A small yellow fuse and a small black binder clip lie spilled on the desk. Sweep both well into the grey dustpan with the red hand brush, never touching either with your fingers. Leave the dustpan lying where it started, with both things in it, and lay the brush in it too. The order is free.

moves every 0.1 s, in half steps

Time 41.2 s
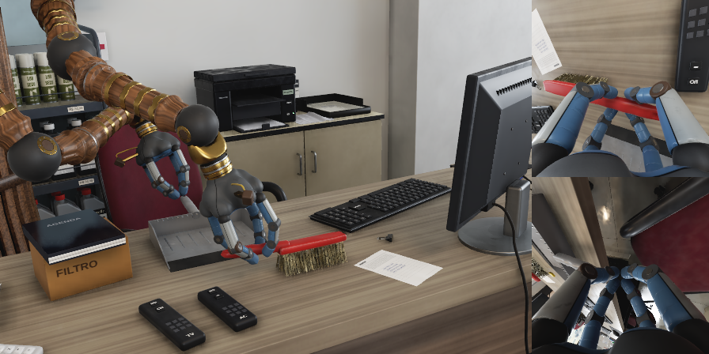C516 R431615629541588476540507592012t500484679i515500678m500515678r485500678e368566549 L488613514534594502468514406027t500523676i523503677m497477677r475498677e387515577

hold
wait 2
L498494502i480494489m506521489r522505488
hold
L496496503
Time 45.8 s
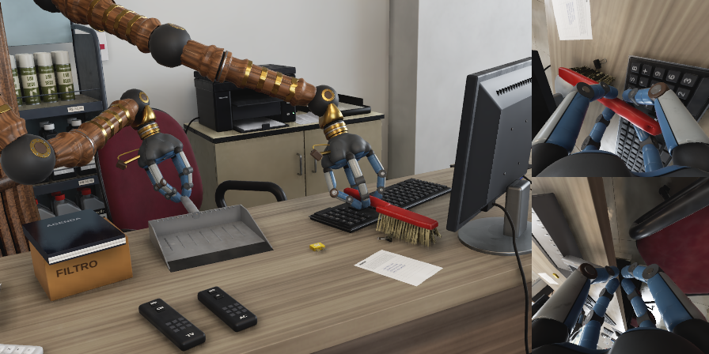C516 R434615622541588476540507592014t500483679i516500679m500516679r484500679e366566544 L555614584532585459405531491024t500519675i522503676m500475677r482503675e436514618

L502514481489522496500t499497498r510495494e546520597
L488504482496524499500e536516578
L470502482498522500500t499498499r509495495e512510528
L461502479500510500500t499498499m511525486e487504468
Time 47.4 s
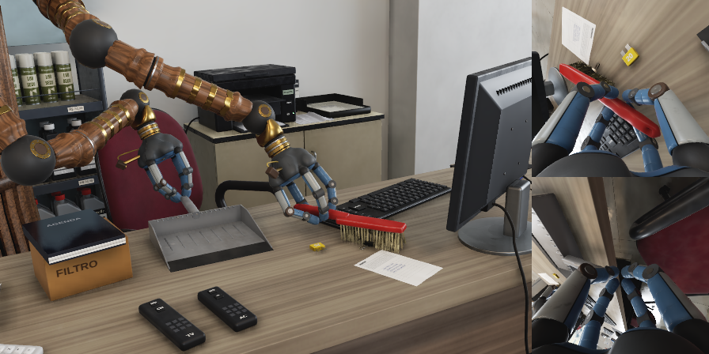C516 R434615622541588476540507591014t500483679i516500679m500516679r484500679e366567544 L524616568550582471418533452023t500518674i522504676m500475676r482500675e399509580

L451500512500484502500
L456500525500496502500
L466502535502510502500
L477502539502520502500m509526485e506516509
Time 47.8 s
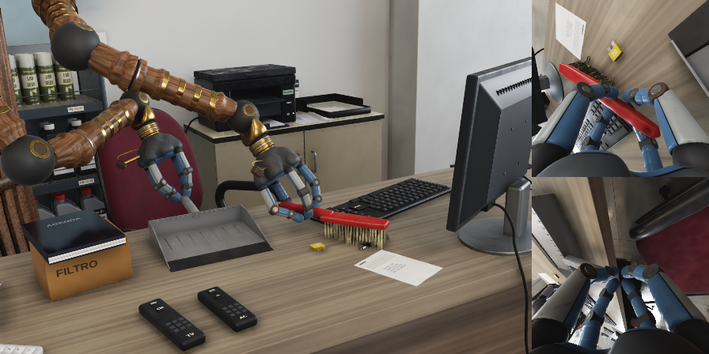C516 R434615622541588476540507592014t500483679i516500679m500516679r484500679e366567544 L516616574550582471418533453023t500518674i522504676m501475676r482500675e390510576

L488500533500524502500
L495500524500520502500
hold
L499500504500504500500
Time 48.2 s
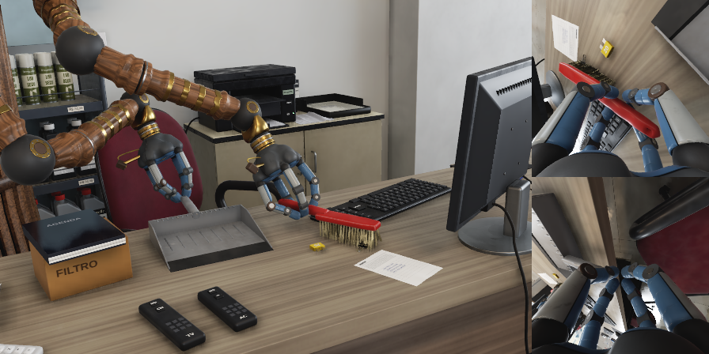C516 R434615622541588476540507591014t500483679i516500679m500516679r484500679e366567544 L515616577546582466414533462023t500518674i521504676m501476676r482500675e391512578

L498500502m508526485
hold
L498500502500500502500r508496496
Li485494492m504517491r505497497
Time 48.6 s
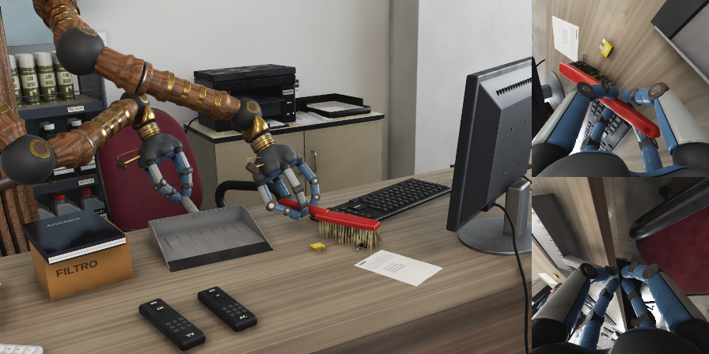C516 R434615622541588476540507592014t500483679i516500679m500516679r484500679e366567544 L515616578546582466413533462023t500518674i521504676m501476676r482500675e391513578

Lt501500500i496498498m501504498r501499499
Lt500501500i501500500m500499500r499500500
Lt500502500i502498500m500498500r499500500
Lt500503500i502498500m500498500r498500500
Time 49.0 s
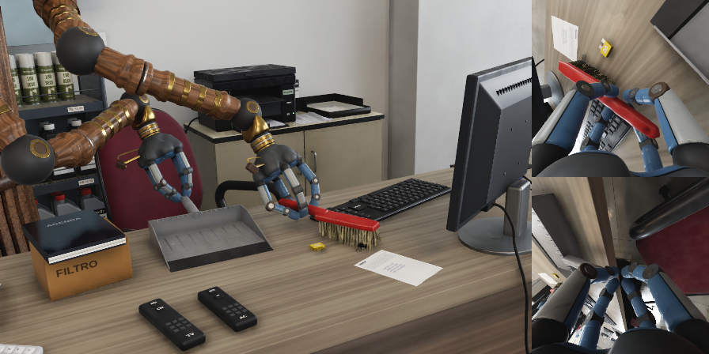C516 R434615622541588476540507592014t500483679i516500679m500516679r484500679e366567544 L515616578546582466413533462027t500520675i524506676m501473676r480499675e392513578

Lt500503500i502498500m500498500r497500500
Lt500509502i508497501m500492501r490500501
Lt500516503i518495502m500484502r483501503
Lt500516503i518495502m500483502r483501503
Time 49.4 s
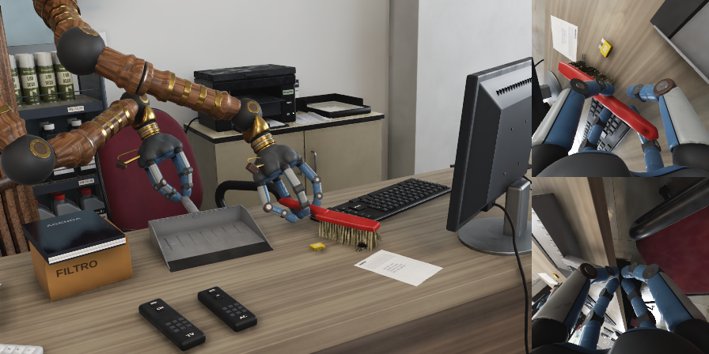C516 R434615622541588476540507592014t500483679i516500679m500516679r484500679e366567544 L515616578546582466413533463050t500533677i535502677m500463678r468500677e392513578

Lt500512502i511497501m500491501r488500502
Li504499501m500499500r493500501
Lt500503501
L498498500501502504500
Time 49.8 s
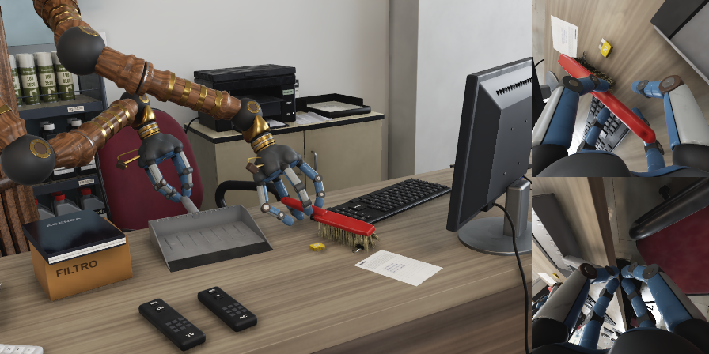C516 R434615622541588476540507592014t500483679i516500679m500516679r484500679e366567544 L515616578546582466413533463064t500541678i542500679m500458678r459500679e392512578

L500496500506508511500m500501500
L504492501514516520500
L506490501524522528500
L508486500531522534500
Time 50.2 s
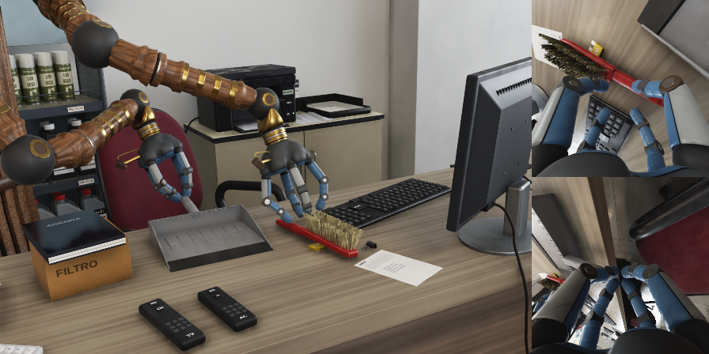C516 R434615622541588476540507592014t500483679i516500679m500516679r484500679e366567544 L516615578527593473405522478064t500542679i542500679m501459678r459500679e400509581

L506484499536518538500
L504486499535512534500
L502490502527506525500
L500492502518504517500
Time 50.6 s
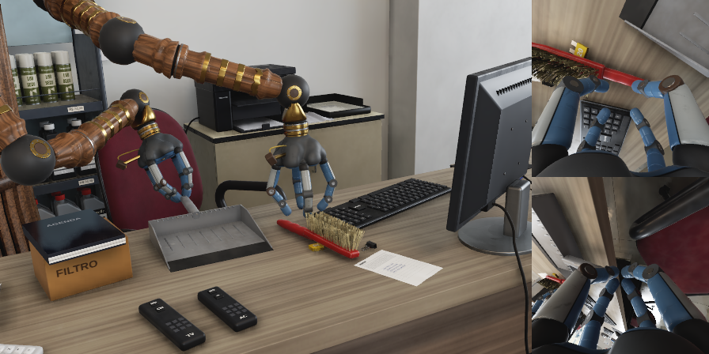C516 R434615622541588476540507592014t500483679i516500679m500516679r484500679e366567544 L516613578505600495401504489064t500542679i541500679m500459678r459500679e413508589

L498496500513502512500
L498498500508502509500t500496500i497500501m499503501r503500501
Lt500490500i492500501m500508501r509500501
L498500500502500500500t500488500i489500500m500511500r512500500
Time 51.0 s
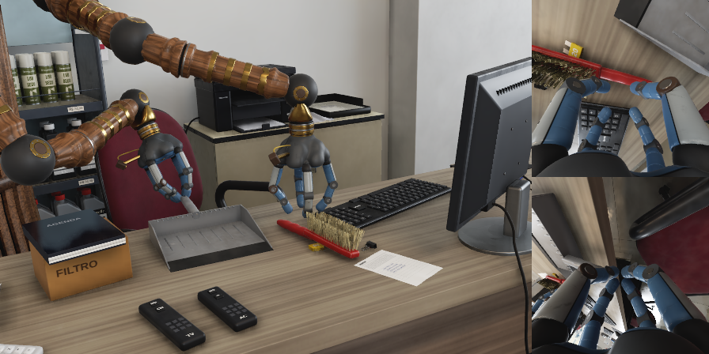C516 R434615622541588476540507592014t500483679i516500679m500516679r484500679e366567544 L516613579500600500400500490053t500535679i537500680m500463679r463500680e418509594

Lt500488500i487500500m500513500r514500500
L496496499500500500500t500487499i487500499m500513499r514500499
Lt500489500i488500500m500513500r512500500
Lt500496498i494500497m500506497r507500497
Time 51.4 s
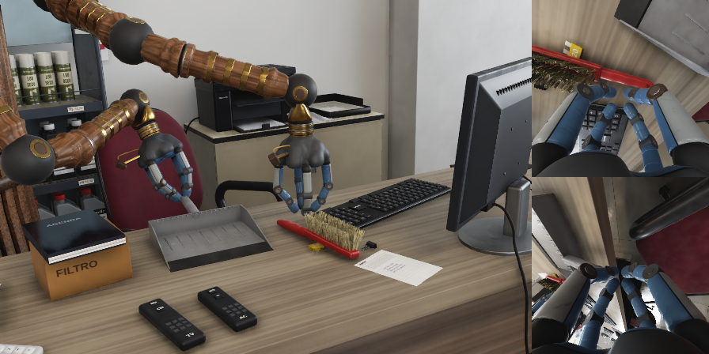C516 R434615622541588476540507592014t500483679i516500679m500516679r484500679e366567544 L516613578500600500400500490023t500520679i522500679m500478679r478500680e418509593

Lt500499500i499500499m500501499r502500499
Lt500499500i498500499m500502499r502500499
Lt500492497i489500496m500511496r511500495
Lt500486493i479500490m500521490r521500489
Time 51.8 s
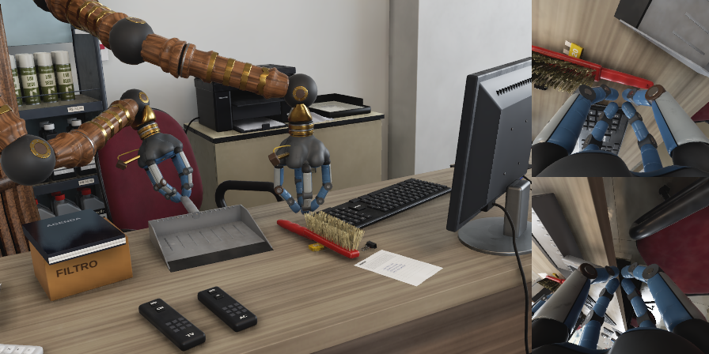C516 R434615622541588476540507592014t500483679i516500679m500516679r484500679e366567544 L516613578500600500400500490012t500516677i516500676m500484676r486500676e418509593

Lt500500501i501500502m500499502r499500502
Lt500503502i504500502m500496502r496500503
Lt500506503i507499504m500493504r492500504
hold
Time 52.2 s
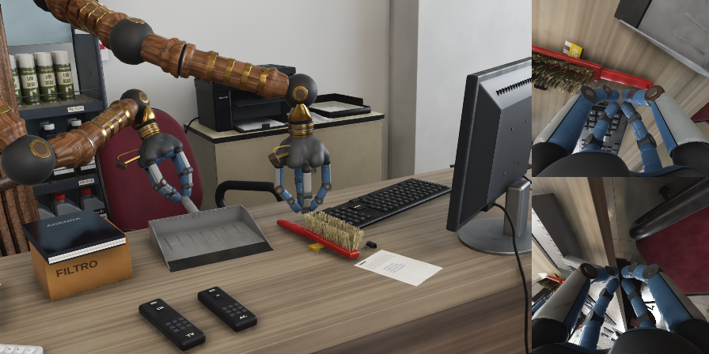C516 R434615622541588476540507592014t500483679i516500679m500516679r484500679e366567544 L516613578500600500400500490014t500517678i516500677m500483677r485500677e418509593

hold
Li501500501
hold
L496500501
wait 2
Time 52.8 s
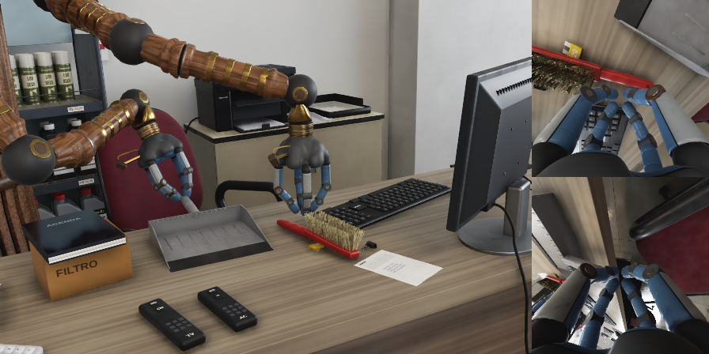C516 R434615622541588476540507592014t500483679i516500679m500516679r484500679e366567544 L516613578500600500400500490018t500519679i519500679m500481678r481500678e417509593

hold
L496496499500514500500t500504500i505500500m500495500r495500500e512496508
L495492497500530500500t500510500i510500500m500490500r490500500
L495490495502544502500t500515500i515500500m500485500r485500500
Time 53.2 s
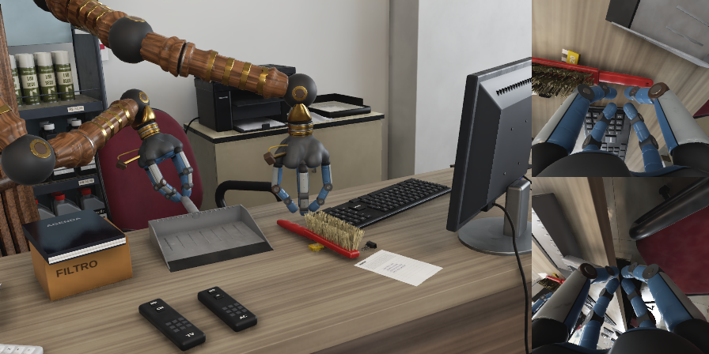C516 R434615622541588476540507592014t500483679i516500679m500516679r484500679e366567544 L516613578500600500400500501026t500523678i522500679m500478678r478500678e417508593

L493490495502552502500t500517500i517500500m500483500r482500500
L493490495502556502500i513500500m500487501r487500501
L491490494502558502500e505498503
L493490495502556502500e503496504
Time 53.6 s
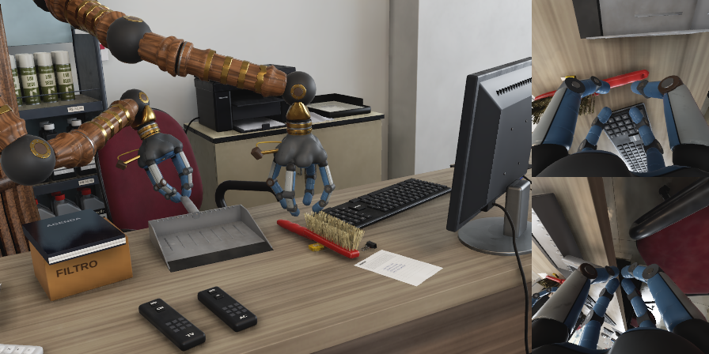C516 R434615622541588476540507592014t500483679i516500679m500516679r484500679e366567544 L515611577499600502410498543059t500540678i539500679m500461679r461500679e417508592

L493488495502556500500e502498500
L491488496502556500500
L491488494504556499500
L490490492504556499500
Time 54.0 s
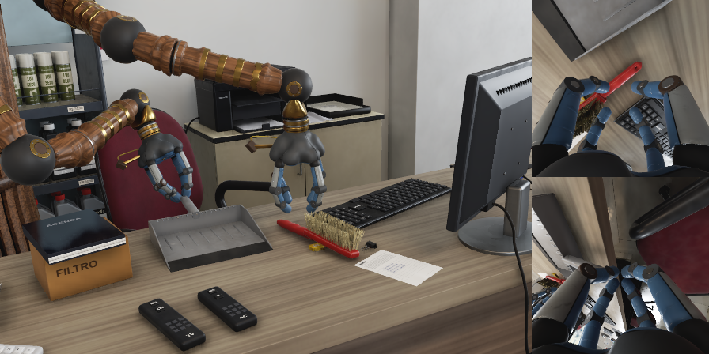C516 R434615622541588476540507592014t500483679i516500679m500516679r484500679e366567544 L513609575501600505440497580060t500540679i540500679m500461679r461500679e414508590

L491490494502556500500
L491492494502556500500e497498495
L489490494504556499500
L489488494504556499500
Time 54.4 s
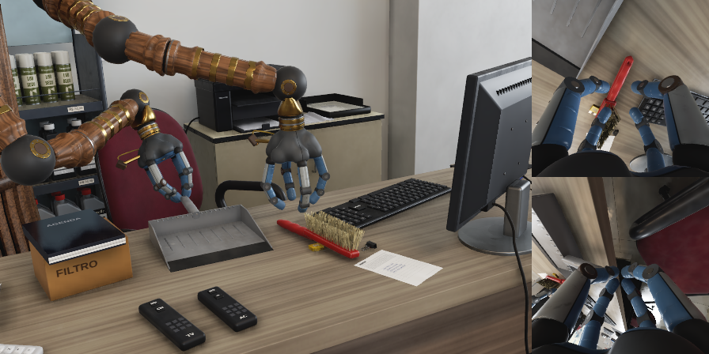C516 R434615622541588476540507592014t500483679i516500679m500516679r484500679e366567544 L512607574504600506480495598060t500540679i540500679m500461679r461500679e410507587

L489494494502556500500
L491520498502550498500
L494548501502542498500e503526514
L496568503500526500500e518534529
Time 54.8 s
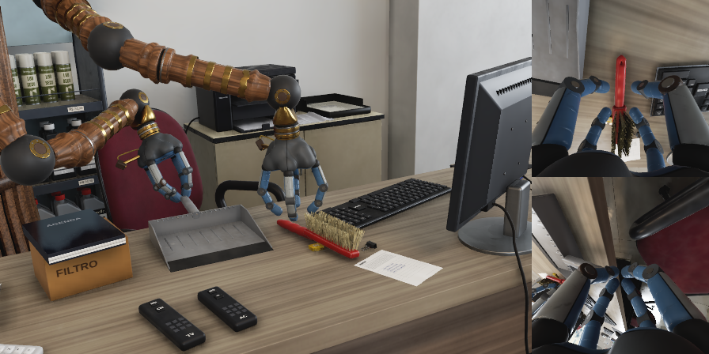C516 R434615622541588476540507592014t500483679i516500679m500516679r484500679e366567544 L510612573506600505513494599060t500540678i540500679m500461679r461500679e407511586

L501570504500510500500e526536538
L501558506500502498500
L500534502
L498512502
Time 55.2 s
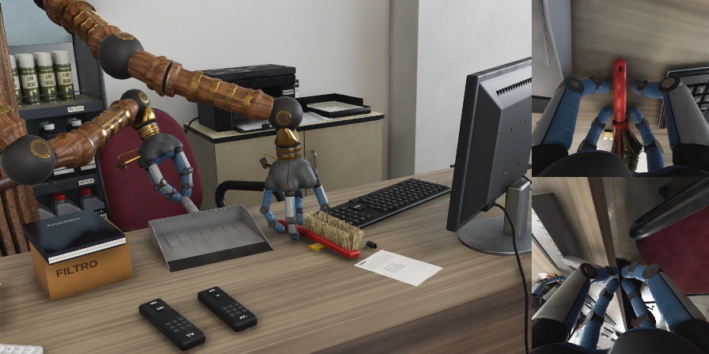C516 R434615622541588476540507592014t500483679i516500679m500516679r484500679e366567544 L511624573506600505518494598059t500540679i540500678m501461678r461500679e410517591

L496504503t500498500i498500500m499503500r503500500
Lt500492500i492500500m499508500r509500500
Lt500489501i489500501m500511501r512500500
Lt500489501i489500501m500511501r513500500
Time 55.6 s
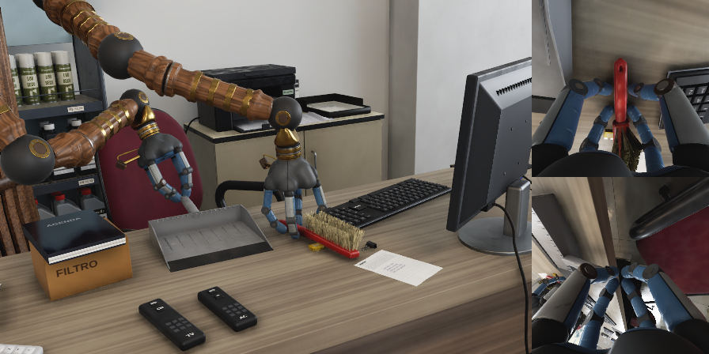C516 R434615622541588476540507592014t500483679i516500679m500516679r484500679e366567544 L511624573506600504518495598043t500531679i532500679m500469679r469500679e411517592

Lt500488500i489500500m500511500r513500499
Lt500493499i494500500m500505500r502500499
Lt500494496i491500495m500509495r510499494
Lt500489492i481500489m500519488r519499488
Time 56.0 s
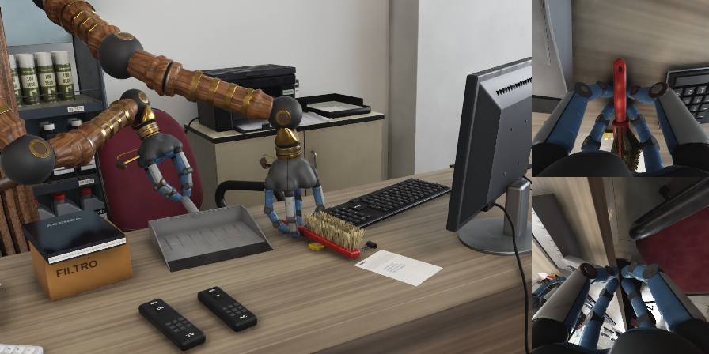C516 R434615622541588476540507592014t500483679i516500679m500516679r484500679e366567544 L511624573506600504517495598034t500526680i528500679m500473680r473501679e411517592

Lt500484490i475501485m500525485r526499485
Li478502487m498522487r523498487
Li479504489m496520489r520496489
Lm495520489
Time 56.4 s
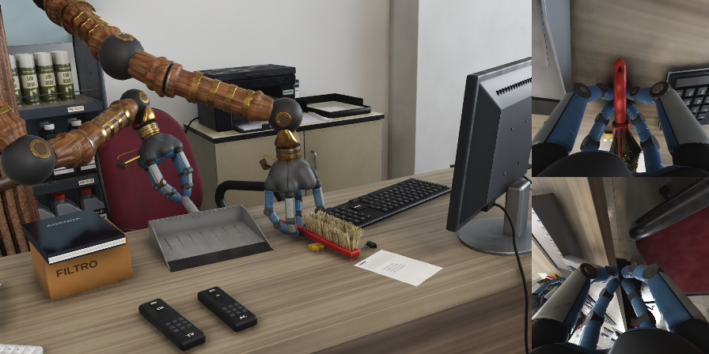C516 R434615622541588476540507592014t500483679i516500679m500516679r484500679e366567544 L511625574506600505517494598028t500524677i524497677m503477676r478502676e411517592

Lt500487493i480505489r519495489
L498494500i480506489m494520489
L498474500
L498450500r519494489
L498434500i480507489m493520489
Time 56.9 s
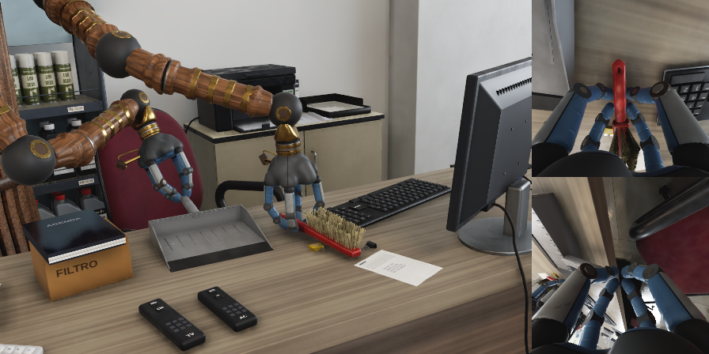C516 R434615622541588476540507592014t500483679i516500679m500516679r484500679e366567544 L511620574506600505517494598027t500524677i524497677m503477677r477502677e409515589

L496428501e496464478
L493428493496496503500i480509488r519493488e505458483
L489434484493488507500e513458491
L480458469487476517500m492520488r520492488
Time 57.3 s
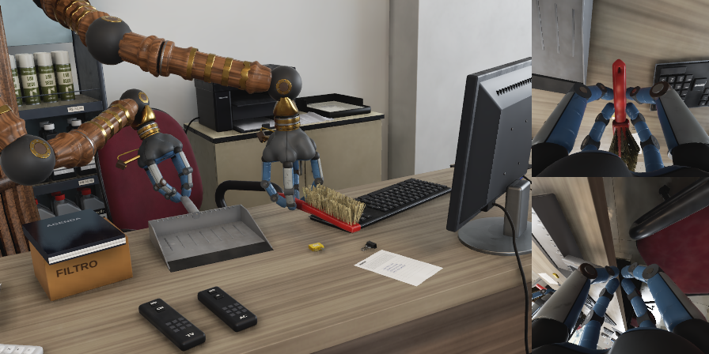C516 R434615622541588476540507592014t500483679i516500679m500516679r484500679e366567544 L510605572504600503513497599027t500524677i524497676m503477677r477502677e407507584

L471482457480468522500
L468500453476464523500i480510488r520491488
L466504452474462522500
L464506452474462522500i480511488m492520488
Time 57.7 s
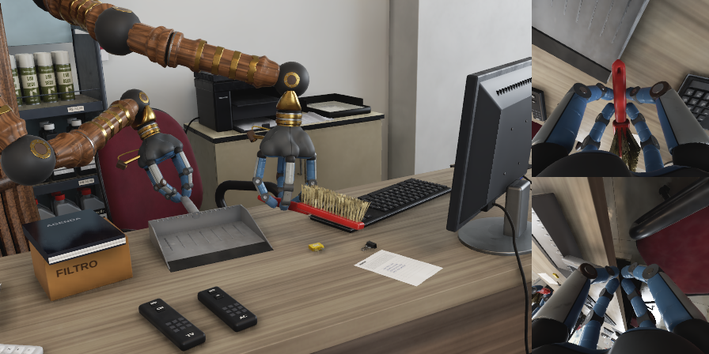C516 R434615622541588476540507592014t500483679i516500679m500516679r484500679e366567544 L503604561488598486486512598027t500524677i524497676m502477677r477502677e412502587

L464506452471464518500e511490506
L464508452469464517500i480512488m491520488r520489488e506488501
L462508453468462515500e495490493
L462508455470462512500i480513488e485492487
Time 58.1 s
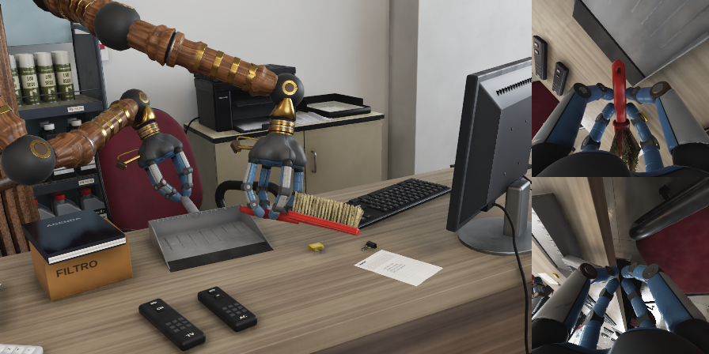C516 R434615622541588476540507592014t500483679i516500679m500516679r484500679e366567544 L494607550482591462457528586027t500524677i524497676m502477677r477502677e411500585

L462508453467464509500e480492484
L460508453467464507500t501488493i480514488m491520488r520488488e476492480
L460508455468464504500e473492479
L460508453468464502500t501488493i481515488m490520488r520487488e465500477
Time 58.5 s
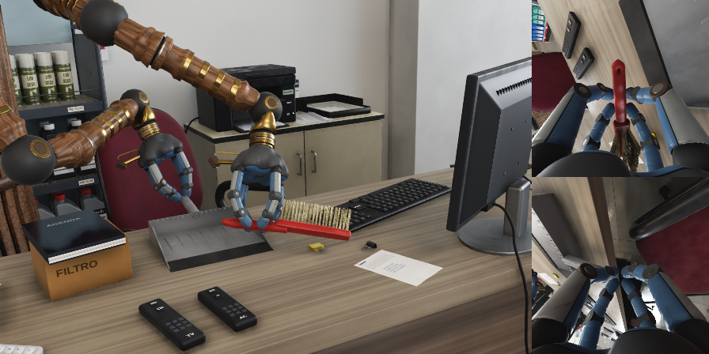C516 R434615622541588476540507592014t500483679i516500679m500516679r484500679e366567544 L486608538490577437433542562027t500524676i524497676m502477677r477502677e405497580

L458510453467462500500e445520472
L458512453467462498500e429540471
L458512451469464496500t501488494i481516489r520486488e419550473
L458510451468464492500e409554475
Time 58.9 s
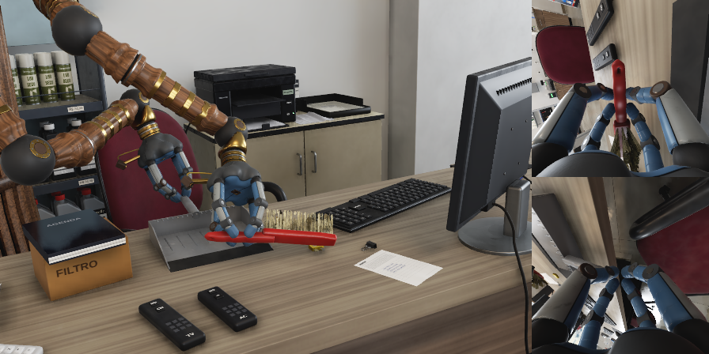C516 R434615622541588476540507591014t500483679i516500679m500516679r484500679e366567544 L478610527510560421420552529027t500524676i524497676m501477677r477502677e390503574

L458510453469464490500t501488494m490520488r521485488e404556480
L466508464476470491500e418552490
L476504474482478493500e434544497
L487502488
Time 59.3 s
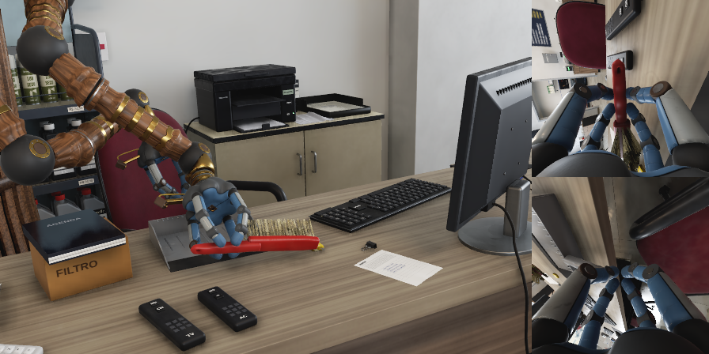C516 R434615622541588476540507592014t500483679i516500679m500516679r484500679e366567544 L472612518530545416418558501027t500524677i524498676m501477677r477502677e371512571

L495500497497498496500
L500496500497500496500
hold
Lt501487494m489520488r521484487
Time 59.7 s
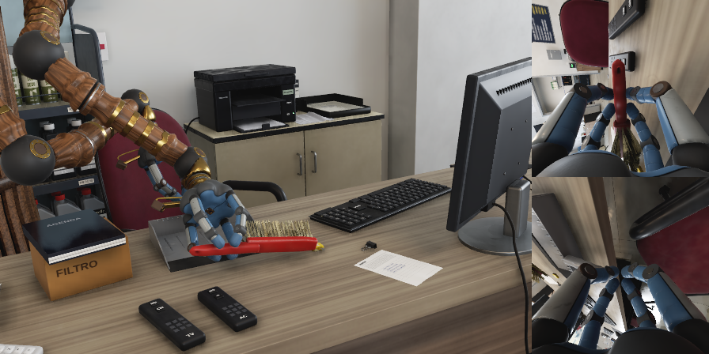C516 R434615622541588476540507592014t500483679i516500679m500516679r484500679e366567544 L472612518532543415419558499027t500524677i524498676m501477677r477502677e370513571

L498500502
L498514502502500498500e496532511
L498530502e487550519
L496534503e494546520
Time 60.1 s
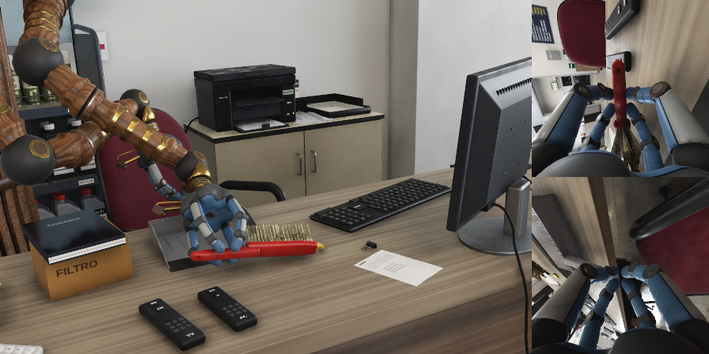C516 R434615622541588476540507592014t500483679i516500679m500516679r484500679e366567544 L472616518532543415419558499027t500524677i524497676m501477677r476502677e369519573

L496524503e505528513
L498512502
L498504502t501490495i484507492m495516491r517493491
Lt500497498i495504497m496505497r505496497
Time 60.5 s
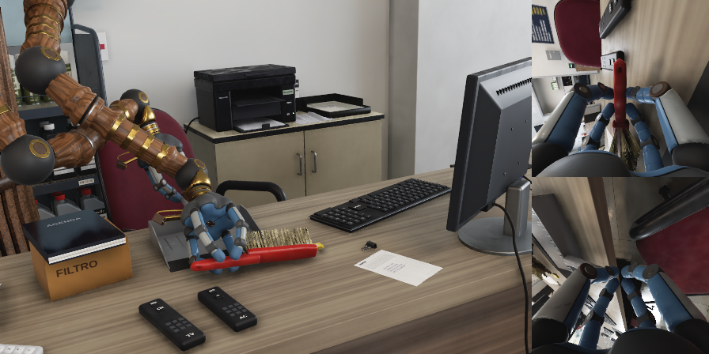C516 R434615622541588476540507592014t500483679i516500679m500516679r484500679e366567544 L471619518532543415419559499028t500524677i524498677m502477677r477502677e369522574

Lt500501500i500500499m499500500r499500500
Lt500501500i501500500m499499500r498500500
Lt500502500i501500500m498498500r498499500
Lt500502500i502501500m498497500r497499500
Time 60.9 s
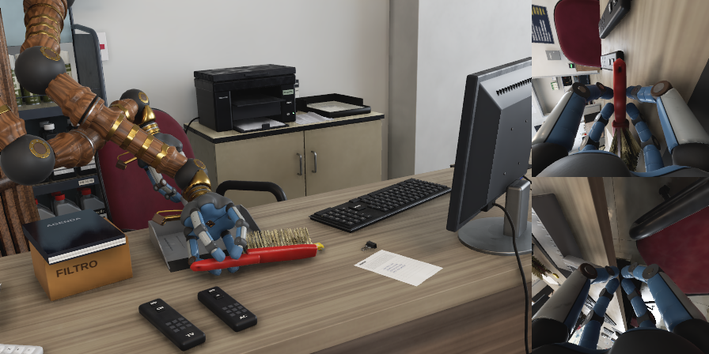C516 R434615622541588476540507592014t500483679i516500679m500516679r484500679e366567544 L471620518532543416419559499032t500527678i526497677m503475677r476503677e369522574

Lt500506500i506502500m498493500r492499500
Lt500509500i510503501m497490501r488498501
Lt500508501i509502502m497490502r486497503
Lt500504501i507502502m498495502r485497504
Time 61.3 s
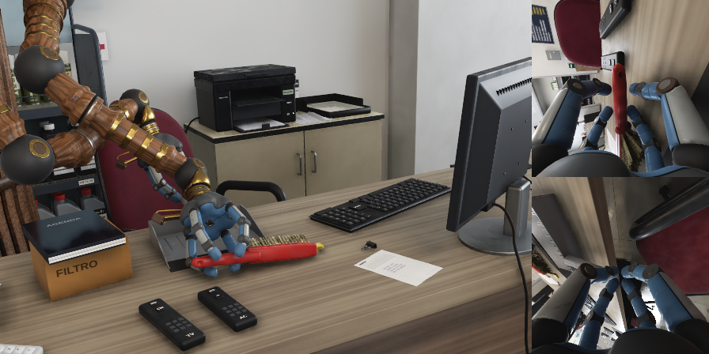C516 R434615622541588476540507592014t500483679i516500679m500516679r484500679e366567544 L471619518532543416419559499051t500536678i535499678m500465678r470499676e368522574

Li503501501m500498501r486499504
Li500500501r486500503
Li499500500r486501503
L501504504
Lr487502504
L499504506r486503504
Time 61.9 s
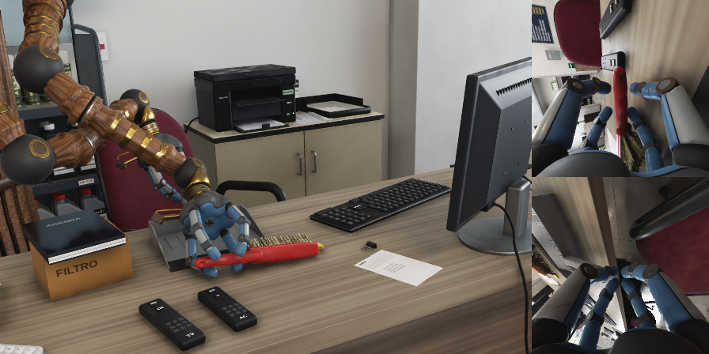C516 R434615622541588476540507592014t500483679i516500679m500516679r484500679e366567544 L471619517532543416420559499052t500536679i536500679m500464679r466498677e368522574

L495498517
L492492530r487504503
L486484540r489505503
L481478547r493505502
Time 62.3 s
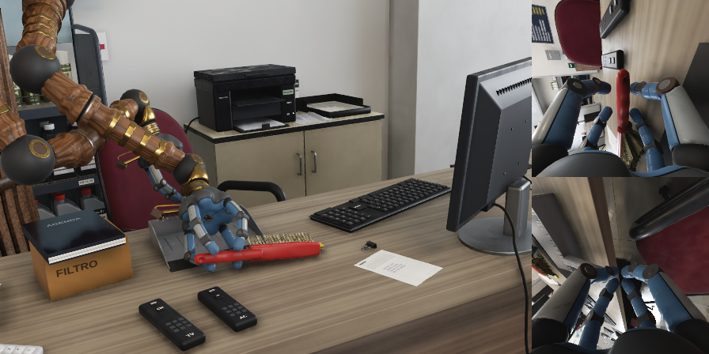C516 R434615622541588476540507592014t500483679i516500679m500516679r484500679e366567544 L470617523532543416419559499052t500536679i536500679m500464679r456500681e366521573

L480476545t500498499i497500499m500503499r506501498
L483476536500500502500t500496499i494500498m500505498r512499496e495488493
L495462513511502506500t500497499i496500499m500503499e496462482
L504446489524502509500t500501500i502500500m500498500r503499499e493440475
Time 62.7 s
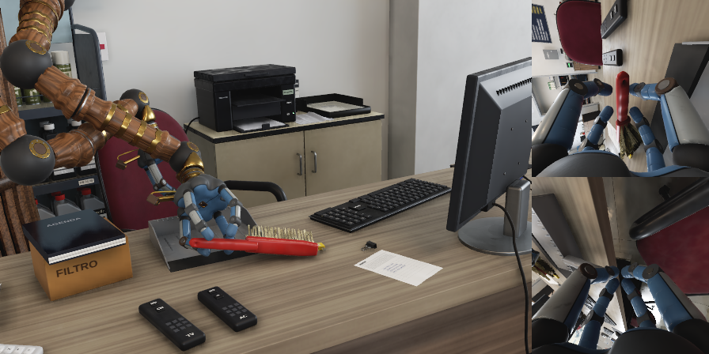C516 R434615622541588476540507592014t500483679i516500679m500516679r484500679e366567544 L467611530531547417418558502046t500534678i532500677m500468677r462501679e362517571

L508440478531502510500t500504500i506500501m500494501r500499500e493428473
L508442478531502512500t500505501m500494502r498499501
L510446480531502512500t500504501i505500501m500495501r498499500
L510448480531502512500t500503501i504500501m500496501r497499500
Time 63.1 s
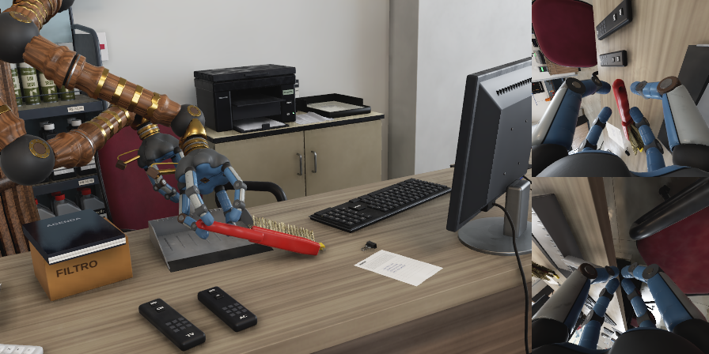C516 R434615621541588476540507592014t500483679i516500679m500516679r484500679e366567544 L468600525525566430414549515057t500539679i538500678m500462679r461501679e360502565

L508454480533502512500t500502500
L508458480533502512500t500502500i503500500m500498500r498498499e519444492
L507462482533502510500t500502500m500498500e519450494
L507468482531500510500t500502500i502500500m500498500r498500500
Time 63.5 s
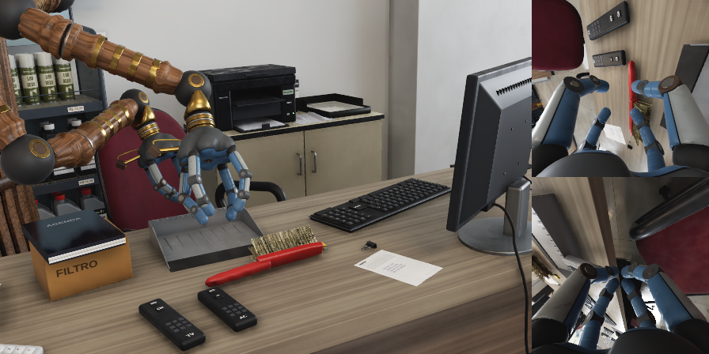C516 R434615622541588476540507592014t500483679i516500679m500516679r484500679e366567544 L470592521518583447411537527063t500541679i541500679m500459679r458499679e362489563

L507474482531500512500t500502500i502500500
L505476485531502512500t500502500i503500500m500497500r498501500
L504480487531502512500t500502500
L504486489533500512500t500502500i502500500r498500500
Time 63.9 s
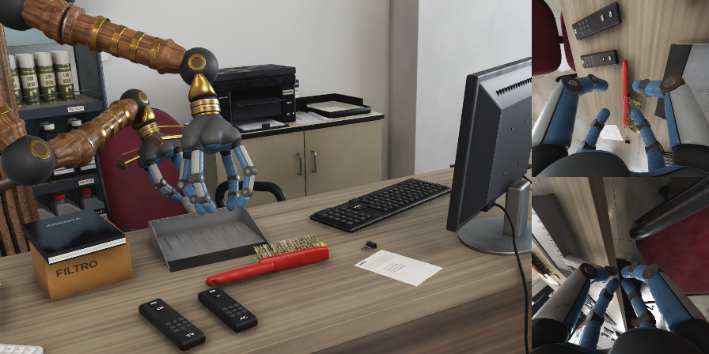C516 R434615621541588476540507592014t500483679i516500679m500516679r484500679e366567544 L471588518511594468409522534068t500544679i544500679m500456679r456500679e367486564

L504490489531500510500t500502500i502500500m500498500
L502492491531500510500t500502500i502500500m500498500r498500500
L501494494531500512500t500502500i502500500r498500500
L502496498529500511500
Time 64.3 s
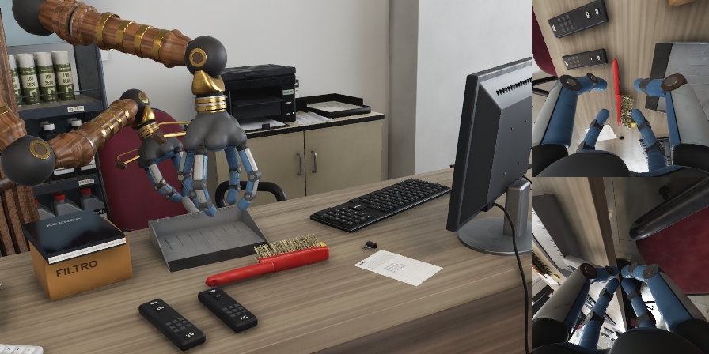C516 R434615621541588476540507592014t500483679i516500679m500516679r484500679e366567544 L471587517504599490408508537072t500546679i546500679m500454679r455500679e378490567

L500496502516500507500
L498498502
hold
hold
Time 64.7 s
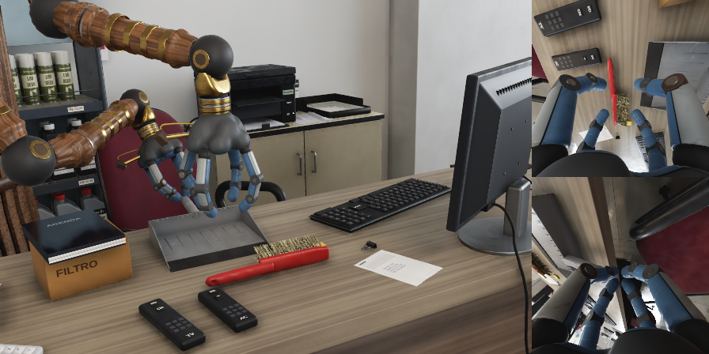C516 R434615622541588476540507592014t500483679i516500679m500516679r484500679e366567544 L472587517500600500407500538073t500547679i547500679m500454679r453500679e384491569

R497476505t500498500i503500500m500503500r497500500 L507496525500490500500e509494504
R497450507 L521496553500476500500e509492502
R499428506t500494500i507500500m500507500r493500500 L534494579500462500500e511492504
R503422495500500502500t500498500i502500500m500502500r497500500 L540496598500452500500e515496505
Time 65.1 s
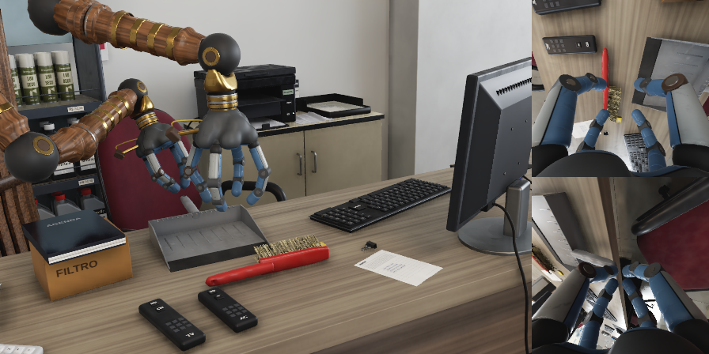C516 R433606622541588476540507592020t500480679i520500679m500519679r481500679e369565544 L476586526500600500402500521073t500547679i547500679m500454679r453500679e384489568

R519438462505500507500t500494500i507500500m500507500r493500500 L544492605500448500500e520496506
R534462428508500511500t500498500i502500500m500503500r497500500 L544494605500448500500e524496509
R544480405511500512500t500493500i508500500m500508500r492500500 L546494605502448500500e533498514
R545492399511500514500t500498499i502500500m500502500r498500500 L546492605502448500500e538498517
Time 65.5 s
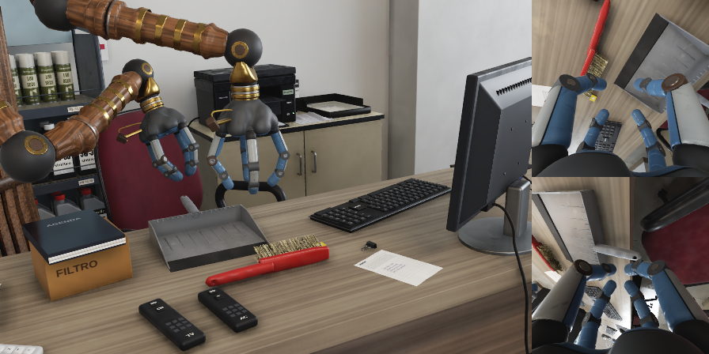C516 R440596609535592482539504592030t500475679i525500678m500525679r475500679e369563534 L487585549500600500402500481073t500547679i547500679m500454679r453500679e387487570

R545498399511500514500t500493499i507500500m500507500r493500500 L544494607502448500500e545502520
R545496399511500514500t500497500i503500500m500502500r498500500 L544494607500448500500e549500523
R545496401511500514500t500494500i506500500m500506500r494500500 L544492609500448500500e554498526
R545498401511500514500 L544492609502448500500e553500528
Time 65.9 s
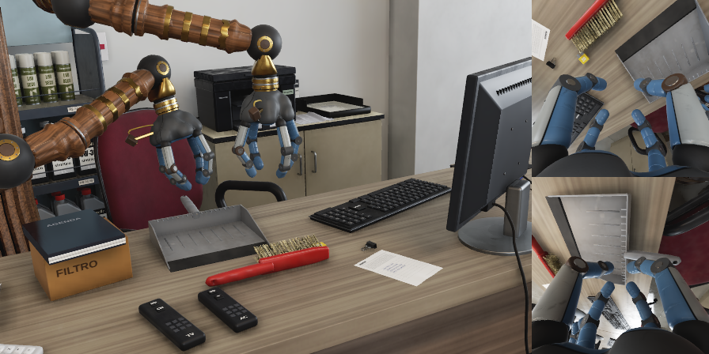C516 R448596589526596489538500592040t500470678i530500678m500530679r470500679e364561521 L496584569500600499414500448073t500547679i547500679m500454679r453500679e396486573

R545500399513500512500t500496500i505500500m500505500r495500500 L544494607502448500500e555502532
R545502399513500512500 L546494605500450500500
R545502399511500512500t500497500i503500500m500503500r497500500 L543492602500452500500
R545504401511500514500 L540494596500454500500e555504540
